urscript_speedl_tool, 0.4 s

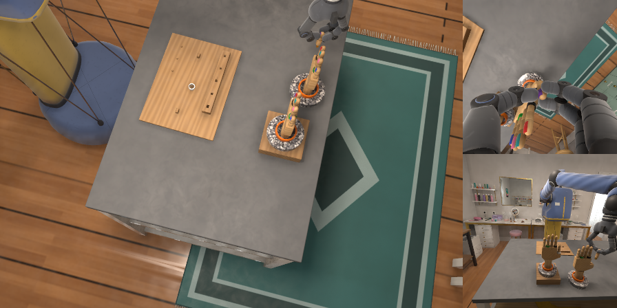R 288 1123 720, 4 100 -7, 96 -2 27, 1, tips 0 -13 158, 15 11 160, -15 9 159. Base. Camera 2147, 1 96 29, 100 -1 0

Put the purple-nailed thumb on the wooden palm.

speedl(in_tool([-0.047, 0.072, 0.005, 0.00, 0.00, -0.01]), a=5)
rq_move(254)
set_thumb([0.000, 0.000, 0.000])
set_index([0.000, 0.000, 0.000])
set_middle([0.000, 0.000, 0.000])
set_base([0.000, 0.000, 0.000])
